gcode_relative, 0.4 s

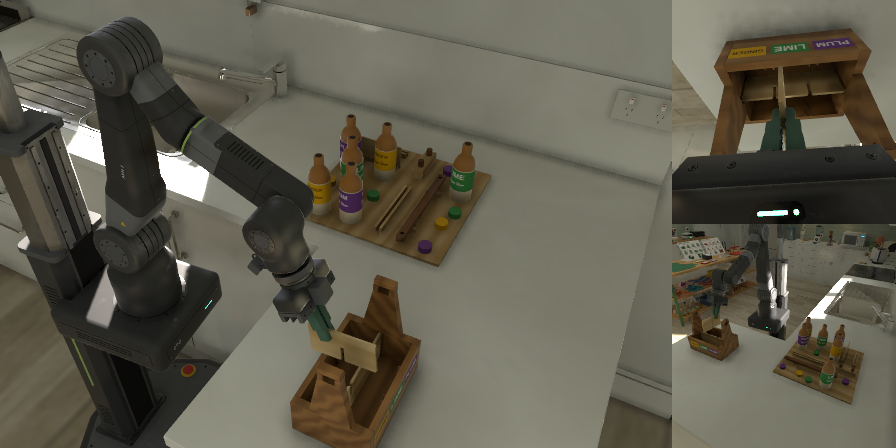R 543 -96 1078, 41 -3 -91, 8 100 1, 4. Camera 827 -724 1924, -29 70 -65, 92 39 0

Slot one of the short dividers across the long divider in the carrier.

G91 G1 X19.6 Y-19.1 Z-15.3 A0.0 B0.0 C0.0 S0.0
